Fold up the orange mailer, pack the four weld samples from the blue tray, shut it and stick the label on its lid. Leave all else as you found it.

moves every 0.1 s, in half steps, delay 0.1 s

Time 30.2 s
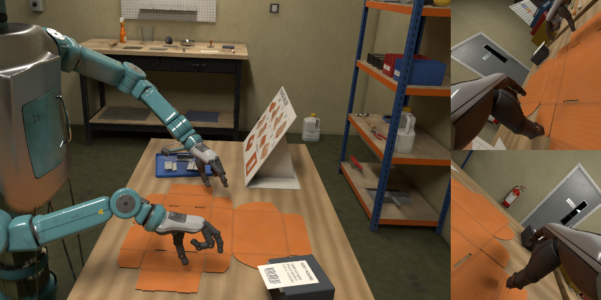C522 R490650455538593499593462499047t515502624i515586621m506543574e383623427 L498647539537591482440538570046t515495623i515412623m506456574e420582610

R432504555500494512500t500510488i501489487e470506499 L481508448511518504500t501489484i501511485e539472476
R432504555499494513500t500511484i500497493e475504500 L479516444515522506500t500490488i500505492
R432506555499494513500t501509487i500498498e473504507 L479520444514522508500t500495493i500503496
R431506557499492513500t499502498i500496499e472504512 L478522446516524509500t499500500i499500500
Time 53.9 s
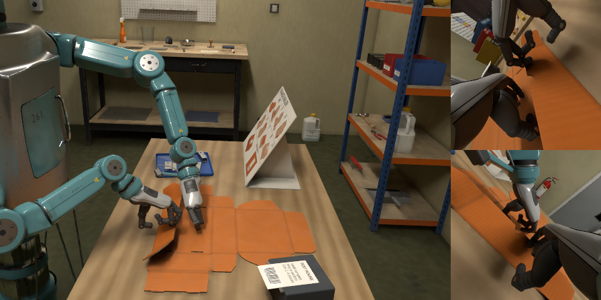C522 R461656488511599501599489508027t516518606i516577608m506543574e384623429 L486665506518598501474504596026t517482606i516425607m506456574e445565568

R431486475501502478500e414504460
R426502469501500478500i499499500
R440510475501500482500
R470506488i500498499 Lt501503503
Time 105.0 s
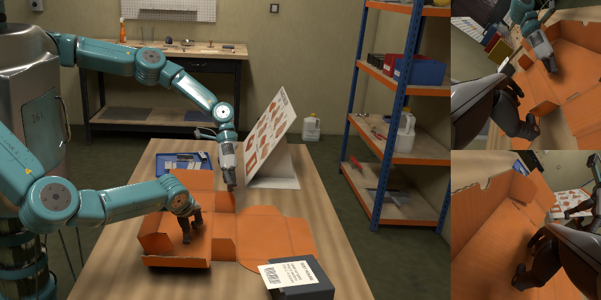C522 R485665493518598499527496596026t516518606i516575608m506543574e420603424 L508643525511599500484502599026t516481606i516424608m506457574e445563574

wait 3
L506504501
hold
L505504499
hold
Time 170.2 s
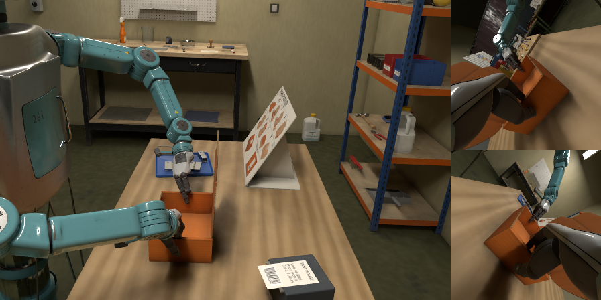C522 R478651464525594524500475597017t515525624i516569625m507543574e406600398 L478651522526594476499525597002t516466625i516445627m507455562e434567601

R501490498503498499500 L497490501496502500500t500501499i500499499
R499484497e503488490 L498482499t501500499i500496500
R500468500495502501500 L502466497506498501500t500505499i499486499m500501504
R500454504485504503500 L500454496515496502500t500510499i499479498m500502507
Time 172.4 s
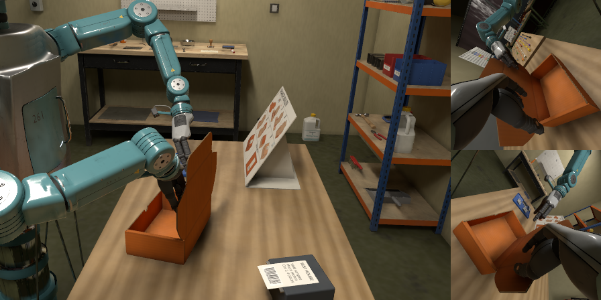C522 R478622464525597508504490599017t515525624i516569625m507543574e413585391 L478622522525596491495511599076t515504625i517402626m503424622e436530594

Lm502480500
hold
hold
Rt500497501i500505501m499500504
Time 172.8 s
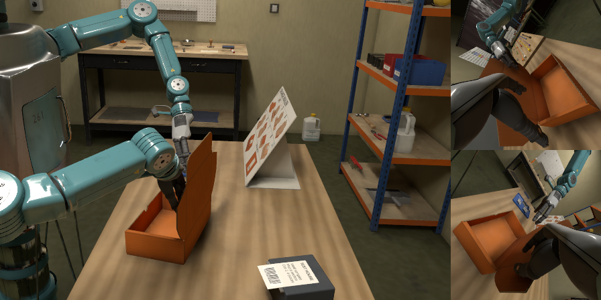C522 R478622464525597508504490599017t515525624i516569625m507543574e413585391 L478622522525596491495511599096t515512623i521398626m504394625e436530594

Rt500486503i500514502m499504521
Rt500474501i502526501m498525542
Rt500471499i503526499m497549545
Rt500476496i505521497m499557528
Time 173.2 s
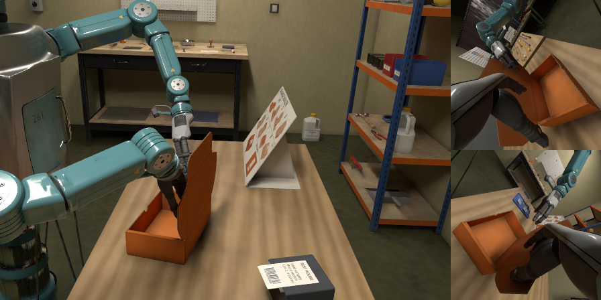C522 R478622464525597508504490599063t515502626i517594627m504565616e413585391 L478622522525596491495511599096t515512623i521398626m504394625e436530594

Rt500486497i504512497m500534510
Rm501519500
Rm500508499
hold
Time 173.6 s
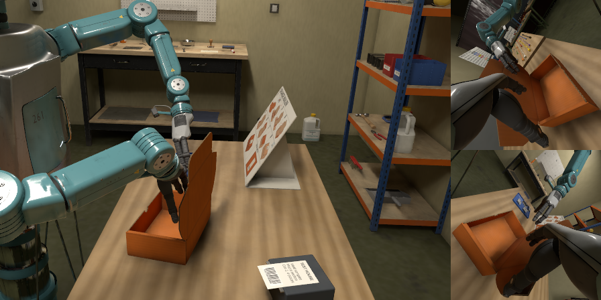C522 R478622464525597508504490599096t515488623i521606624m504604625e413585391 L478622522525596491495511599096t515512623i521398626m504394625e436530594

R500508500e499512502 L500508500e503506499
R500524500e499538506 L501524498e505518499
R502540501e500560509 L501540498e508532498
R502544501e500566509 L500544500e510536499
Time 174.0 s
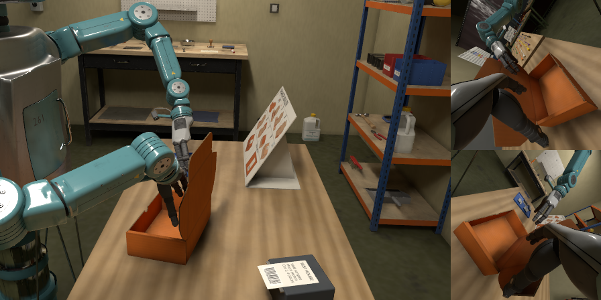C522 R478627464524597508504490599096t515488623i521606624m504606625e413592393 L478627522525596491495511599096t515512623i521398626m504394625e438534594

R500538500e501560505 L500536500e507532499
R498522499e500544504 L500522500e504520500
Re500524504 L500508500
hold
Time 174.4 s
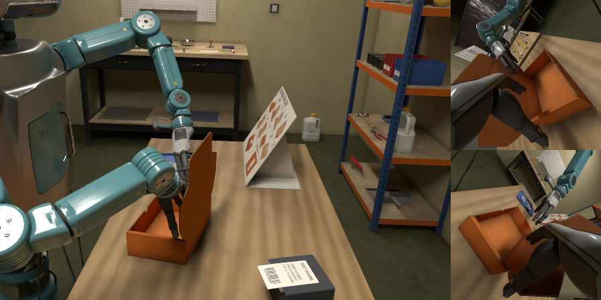C522 R478632464525597508504490599096t515488623i521606624m504606625e413602394 L478632522525596491495511599096t515512623i521398626m504394625e439538594

hold
hold
hold
R496498491502514501500t500502500i500495501m500498500 L497508530500492500500t500499500i500499499m500502500
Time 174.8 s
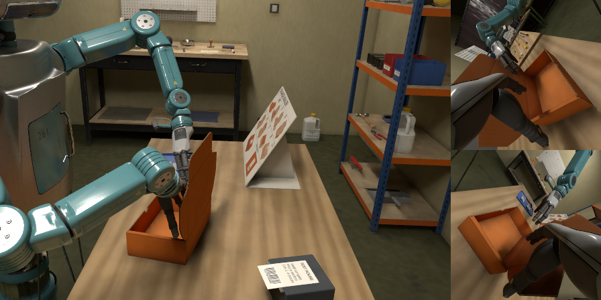C522 R478632464525597508504490599096t515488623i521606624m504606625e413602394 L478632522525596491495511599096t515512623i521398626m504394625e439538594

R492496482505526503500t500505501i500491501m500494500 L492516558499484502500t500493501i500502500m500508500
R490494481505526503500t500507501i500492501 L493514561498484503500t500491501i500502500m500506500
R493494484503522502500t500509501i500494500m500494500 L496512548498486503500t500492501i500499499m500506500
R495496485503520502500i500494500m500494500 L500510541501486503500m500505500
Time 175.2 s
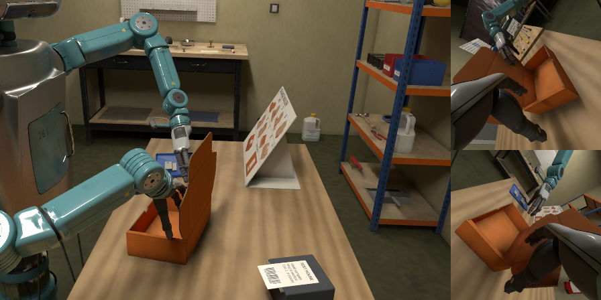C522 R476631460524597507522488597088t516495624i521596625m504600625e408602390 L477634533524597492484512598086t515503624i521405627m504400625e434541603

R496498484503520502500t500506500i500495500m500494500 L498510540501486503500i500496498
R495496485503520502500t500505500i500494500m500494500 L498508540500486504500t500499500i500492498m500501500
R494496487503520502500t500505500i500494500m500494500 L497506537500486504500t500492501i500497499m500502500
R495496488502518501500t500505500i500494500m500495500e485496489 L498504531501486503500t500499500i500495498m500501500e480512528
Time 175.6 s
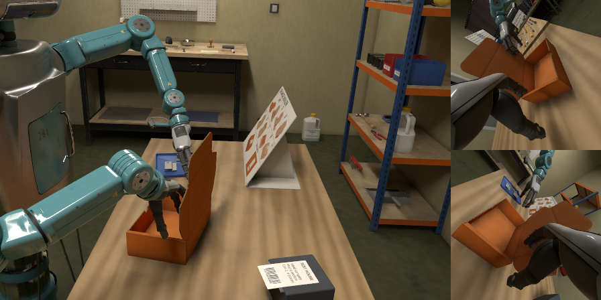C522 R475630457523597506536486592073t516502624i521589625m504592625e403601387 L476636542522597494474512596083t515500625i521400626m504404625e430543609

R495498488502516501500t500505500i500494500m500495500 L500502525501486503500t500501500i500501499e482512524
R497502489502514504500t500505500i500495500m500495500 L501498531501484503500i500503499e478506527
R499494490503514502500t500505500i500495500m500495500e491494495 L504484534499482502500i500503500e465508538
R493496489502514501500t500505500i500495500m500495500e492498498 L497496533499482502500i500503500e464532544
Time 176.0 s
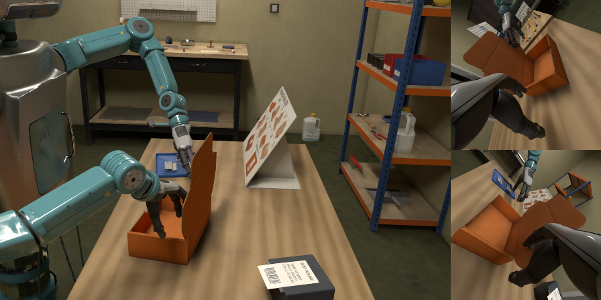C522 R475629455523597505546485587061t515508624i521582625m504586625e401601385 L476637546521598495467512594082t515501625i521403625m504405625e426545614

R493498489502516501500t500505500i500495500m500495500e486500492 L500504532499482502500e460550546
R498498487502516501500t500505500i500495500m500495500 L504504525499484502500e455562546
R495498488503516502500t500504500i500495500m500495500 L502502524498484503500e453570542
R494496487503518502500t500504500i500495500m500495500 L500502528498482503500e449576538
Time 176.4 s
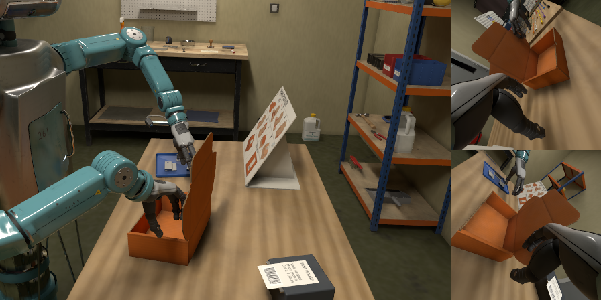C522 R473629452522597504556484581049t516514624i521576625m504580625e398600383 L476637552519598497455512589081t515501625i521405625m504405625e417558624

R495498485502518504500t500504500i500495500m500495500 L501502531499482502500e449580529
R496496486501518503500t500504500i500495500m500495500 L503500531499484502500e451574521
R494498487502518501500t500504500i500496500m500496500 L503500531499484502500e453570514
R495498485503520502500t500504500i500496500m500496500 L502500529499482502500e457568508
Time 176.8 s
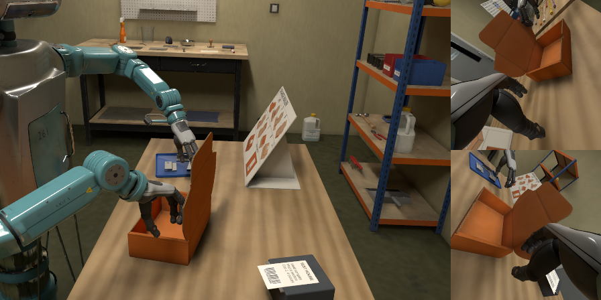C522 R472628449521598503567483572039t516518624i521570625m504574625e395600382 L476638559517598499444511582081t515501625i521405625m504405625e407573629

R495496485503520502500t500504500i500496500m500496500 L502500529499482502500e458568501
R495496485503520502500t500504500i500496500m500496500 L504500530498482503500e458568497
R496496486503518502500t500504500i500495500m500496500 L503500531498480503500e461566492
R495498485501518503500t500505500i500495500m500496500 L503500531499480502500e464564486
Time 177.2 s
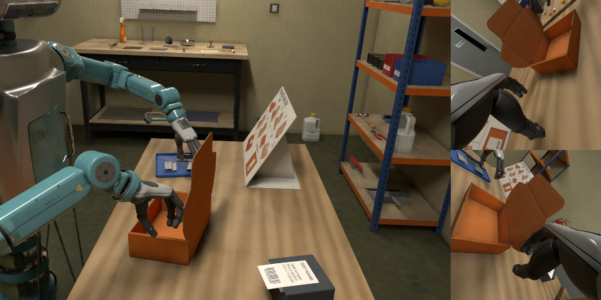C522 R471627446520598503577483561029t516523624i521565625m504569625e392600381 L477638565515599500433510574081t515501625i521405625m504405625e398587628

R495496485501520503500t499505500i500495500m500496500 L503500531499480502500e465564480
R491494479505530503500t499505500i500495500m500496500 L504500546498472503500e460580468
R489494471507540504500t500505500i501495500m500496500 L504502562497462505500e458594453
R487492467506546506500t500505500i501495500m500496500 L503504575498456508500e465598436
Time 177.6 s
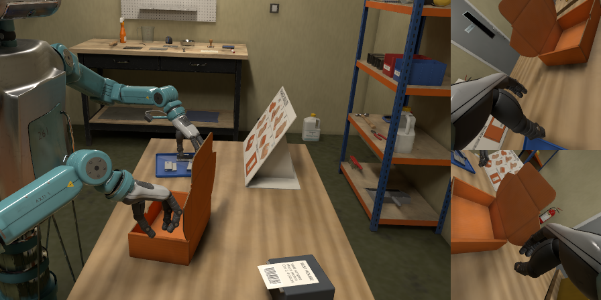C522 R469626441518598502589483543018t515529624i521559625m504564625e389601380 L477638575512599501420509559081t515501625i521405625m504405625e390604622

R487490463506550506500t500505500i500495500m500496500 L505502584497452510500e478590425
R486492464506548506500t500505500i500495500m500496500 L503504587497448510500e495578419
R487494470506542506500t500505500i500495500m500496500 L504504585499448511500e511564421
R493496480505528503500t500505500m500496500 L505508576500452509500e520546433
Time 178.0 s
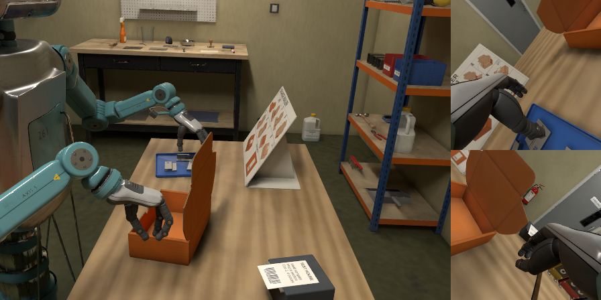C522 R466624434514599501598485510007t515534624i521553626m504559625e387602380 L477639593504600501403504526081t515501625i521405625m504405625e387620606

R498498492502512501500t500505500m500495500 L506512563499460506500e521530447
Rt500505500m500495500 L504520541500474504500e516522456
Rt500505500m500495500 L505524519501488503500e510516466
R500500500t500505500m500495500 L504520505
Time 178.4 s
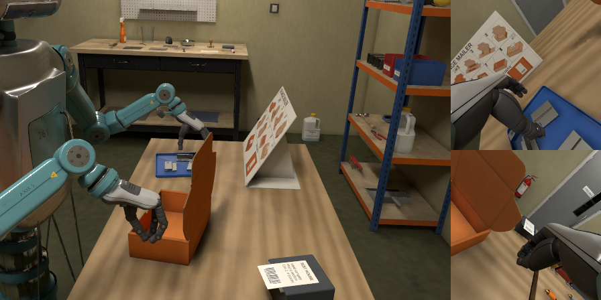C522 R466624433514599501599486504000t515540625i521551626m504554625e387603381 L477644603500600499400500506081t515501625i521405625m504405625e390626596

Rt501508497i499494498m500498499
Rt502518493i498488495m500495498 L501502498
Rt501510496i499492497m500498499
Rt501503499i500497499m500501500
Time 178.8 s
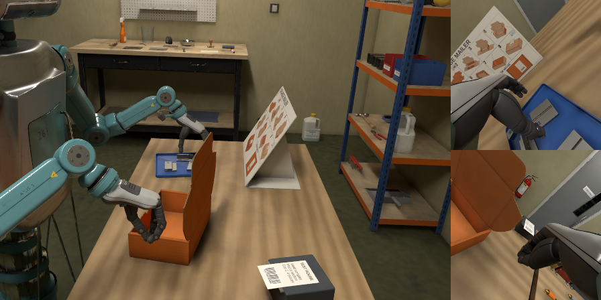C522 R466624433514599501599486504000t514543624i521551626m504550625e387603381 L477645603500600500400500506081t515501625i521405625m504405625e390626596

Rt501502499m500501500
hold
Ri500497499 L500504500t500499500i500503500m500503500
L502530501t500496500i500505500m500505500
L501556503i500505500m500505500
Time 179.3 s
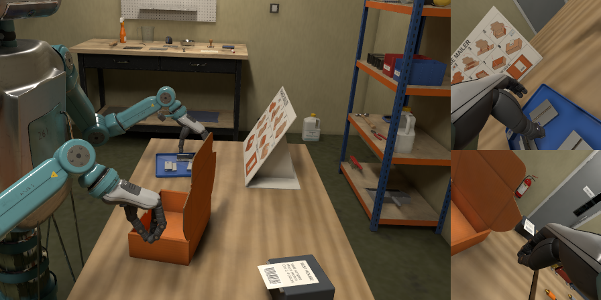C522 R466624433514599501599486505000t514542624i522551626m504551625e387603381 L478647603500600500400500506077t515500625i521408625m505408625e389627595

L499562502t500497500i500505500m500505500
L500554500t500497499i500505500m500505500
L501538498501498498500t500497500i500505500m500505500
L500524500t500496500i500505500m500505500
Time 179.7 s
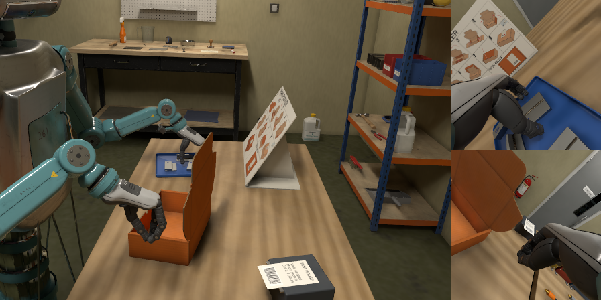C522 R466624433514599501599486505000t514542624i522551626m504551625e387603381 L478659603500600500400500505066t515495624i521414625m505414625e386629592

Lt500495500i500505500m500505500
Li500505500m500505500
Lt500496500i500505500m500505500
Lt500495500i500505500m500505500
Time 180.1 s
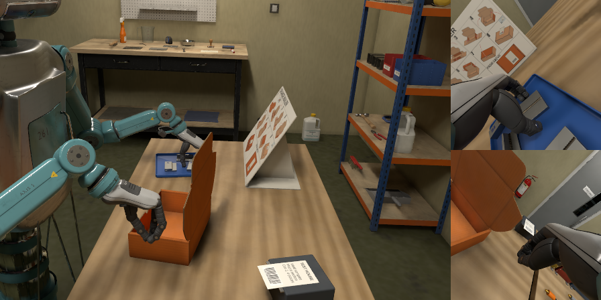C522 R466624433514599501599486505000t514542624i522551626m504551625e387603381 L478660603500600500400500505056t515491624i521420625m505420625e386629592

Lt500495500i500505500m499505500
L500502500t500495500i500505500m499505500
Lt500495500i500505500m499500500
Li501499500m500498500
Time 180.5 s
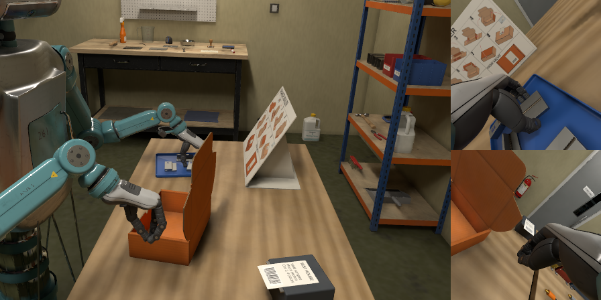C522 R466624433514599501599486505000t514542624i522551626m504551625e387603381 L478660603500600500400500505047t515486624i521425625m504424625e386629592

Lt500499500
Lt500490499i500507499m501505499
Lt501478496i499516497m501509498
Lt502470492i499521495m500512497
Lm500510498
Lt503470492i500521495m500511498
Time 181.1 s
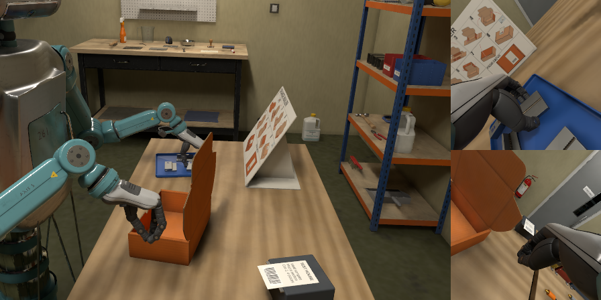C522 R466624433514599501599486505000t514542624i522551626m504551625e387603381 L478660603500600500400500505042t515483624i521426625m504425625e386629592

hold
L500490500m500511497
L500470500
L502452501
L500444500
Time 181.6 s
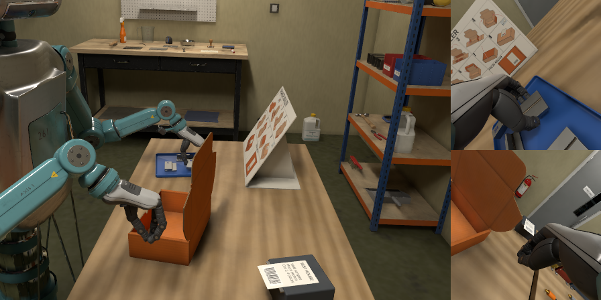C522 R466624433514599501599486505000t514542624i522551626m504551625e387603381 L478655603500600500400500505042t515483624i522426625m504426625e387628593

L500444500
L500446500
L500458500
L500478500
